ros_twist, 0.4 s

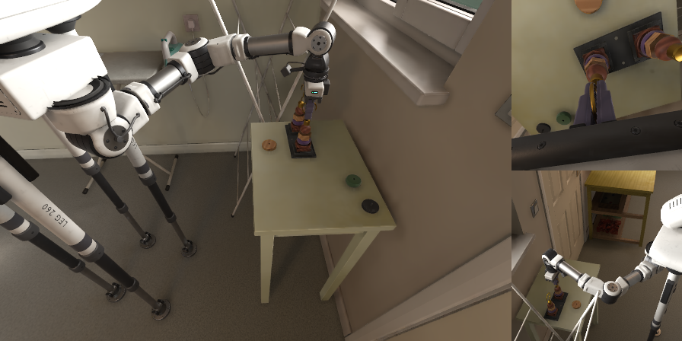R 705 336 157, 0 0 -100, -14 99 0, 4. Base. Camera 707 -333 580, -18 66 -73, 97 25 -2

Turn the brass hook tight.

twist: {linear: {x: 0.000, y: 0.000, z: 0.000}, angular: {x: 0.00, y: 0.00, z: 0.00}}
gripper: {position: 0.044}
cmd_vel: {linear: {x: 0.000, y: 0.000}, angular: {z: 0.000}}
